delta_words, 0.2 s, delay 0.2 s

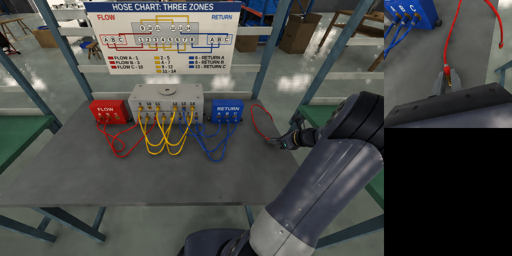R 390 561 499, -37 73 57, 84 1 54, 15. Base. Head 0 44. Camera 585, 0 69 72, 100 0 0

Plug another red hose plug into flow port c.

R right 1 down 4 near 1 tipaway 0 close 15 B500500500 E499500
